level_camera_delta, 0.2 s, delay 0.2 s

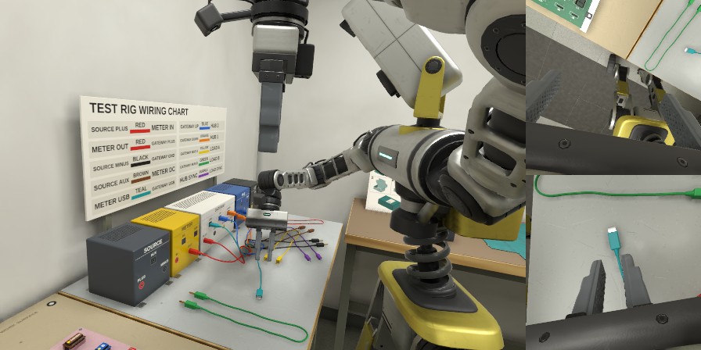R 26 368 737, -4 87 -50, -100 1 10, 20. L 12 30 394, 0 100 0, 7 0 100, 110. Base. Camera 453, 1 20 98, 100 -6 0

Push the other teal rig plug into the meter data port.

R498526486500500500502 L500500500 B500500500
